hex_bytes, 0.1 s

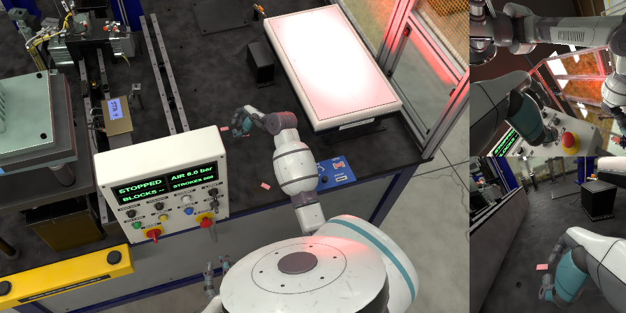R -24 1380 1025, -69 71 -10, -5 10 99, 13, tips 24 35 133, 26 81 135, 9 54 93. L -65 1232 426, -9 -14 99, -65 76 5, 50, tips 21 -23 153, 30 -93 154, 6 -93 154. Base. Camera 1413, -1 84 54, 100 1 0

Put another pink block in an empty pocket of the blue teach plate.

80B81B82180B7FE7F6E50800800800800800800800800800800800800800800800938800800800800800800800800800800800800
